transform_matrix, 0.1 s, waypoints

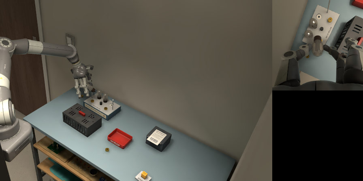R 718 -86 178, 15 -38 -91, -98 -14 -10, 34, tips 0 -30 175, 30 96 176, 0 27 178, -30 97 176. Base. Camera -629 -861 1272, 77 25 -58, 37 -93 9
matrix: 0.086 -0.985 0.150 0.718 -0.914 -0.138 -0.383 -0.086 0.398 -0.105 -0.912 0.178; gripper: 0.034; thumb: 0.000 -0.030 0.175; index: 0.030 0.096 0.176; middle: 0.000 0.027 0.178; ring: -0.030 0.097 0.176
base: 0.000 0.000 0.000

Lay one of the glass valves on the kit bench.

matrix: 0.186 -0.972 0.145 0.709 -0.714 -0.235 -0.659 -0.029 0.675 0.019 -0.738 0.142; gripper: 0.020; thumb: 0.000 -0.011 0.169; middle: 0.000 -0.001 0.167; ring: -0.030 0.098 0.176
base: 0.000 0.000 -0.001
